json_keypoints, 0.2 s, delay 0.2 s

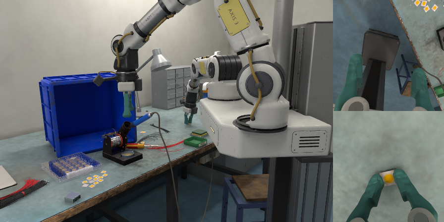R 133 -748 26, 11 -11 -99, -72 -70 0, 16. L 402 -9 273, 0 0 -100, 0 -100 0, 72. Camera 313 835 465, -3 -97 -23, -100 4 -2
{"right": {"points": [120.0, -734.7, 144.7, 145.9, -735.5, 26.2, 120.5, -760.3, 26.2]}, "left": {"points": [402.5, -8.9, 392.5, 402.4, -54.7, 272.5, 402.3, 37.3, 272.6]}}

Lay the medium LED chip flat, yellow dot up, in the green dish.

{"right": {"points": [119.3, -735.4, 146.6, 145.0, -736.4, 28.1, 120.0, -760.9, 28.0]}, "left": {"points": [402.4, -8.6, 392.4, 402.4, -54.5, 272.4, 402.3, 37.5, 272.5]}}
